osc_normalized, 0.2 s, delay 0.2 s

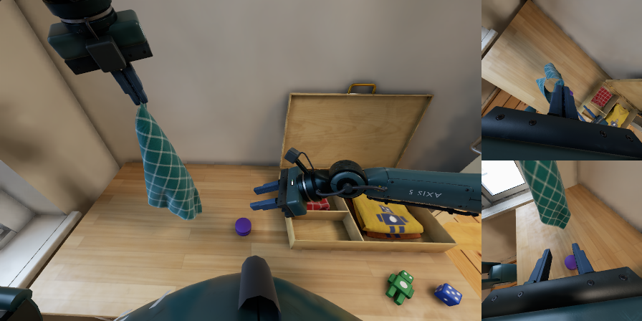R 396 -18 935, 14 81 -57, 98 -18 -1, 40. L 435 224 1182, 30 1 -95, 45 -88 14, 2. Base. Head 4 42. Camera 113 6 1319, 74 5 -67, 7 -100 0

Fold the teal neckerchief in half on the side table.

[0.000, 0.000, 0.000, 0.000, 0.000, 0.000, 0.27, 0.017, 0.013, -0.004, -0.076, 0.030, 0.188, 0.90, 0.000, 0.000, 0.000, 0.000, 0.000]
